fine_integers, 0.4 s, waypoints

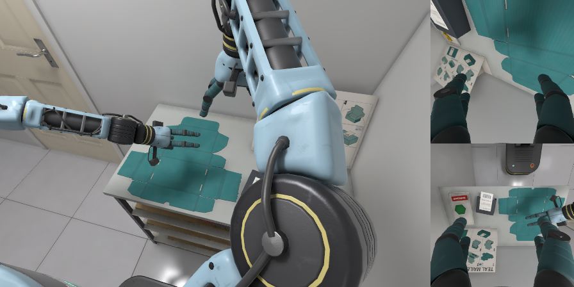R 488 -268 1237, 0 0 -100, 0 100 0, 112, tips 19 -66 131, 19 66 131, -19 66 131, -19 -66 131. L 586 -75 965, 53 -50 -68, 14 84 -52, 112, tips 19 66 131, 19 -66 131, -19 -66 131, -19 66 131. Base. Camera 148 -316 1548, 61 17 -78, 25 -97 -1
48836,-26843,123690,6,-31402,0,11170,1858,-6584,13116,1857,6568,13122,-1857,6568,13122,-1857,-6568,13122,58620,-7531,96512,-306,24486,-7452,11170,1857,6610,13105,1857,-6600,13108,-1857,-6598,13110,-1857,6610,13104,0,0,0

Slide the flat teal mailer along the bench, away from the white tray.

48841,-26849,123673,5,-31395,9,11170,1858,-6583,13117,1857,6567,13123,-1857,6567,13123,-1857,-6567,13123,60751,-2537,94986,-19025,20850,-6835,11170,1857,6610,13105,1857,-6608,13104,-1857,-6608,13104,-1857,6613,13102,-29,-27,0
